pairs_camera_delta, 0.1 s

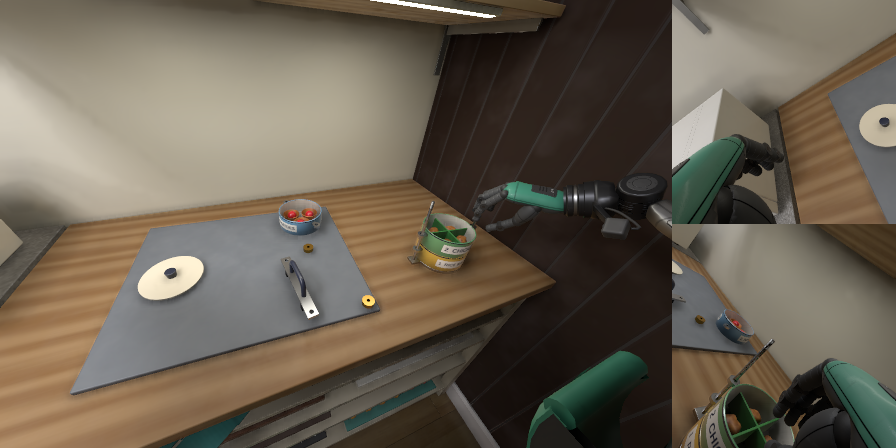R 345 -6 543, -36 52 77, -72 -68 13, 21, tips 15 29 125, 21 65 125, 4 65 126, -13 65 122, -27 52 110. L -445 30 167, -6 81 59, 52 53 -67, 96, tips 15 12 123, 21 -106 124, 4 -106 125, -13 -107 122, -28 -104 102. Base. Camera 460, 5 -80 -59

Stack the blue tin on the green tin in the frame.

R: position x=-23 y=-48 z=-28 rotation rx=-0.2 ry=+2.5 rz=+1.9 grip=+1 thumb thumb_x=+0 thumb_y=-1 thumb_z=+0 index index_x=+0 index_y=+0 index_z=+0 middle middle_x=+0 middle_y=+0 middle_z=+0 little little_x=+0 little_y=+1 little_z=+0 | L: position x=+0 y=+0 z=+0 rotation rx=+0.0 ry=+0.1 rz=+0.0 | base forward=+0 left=+0 turn_left=+0.0
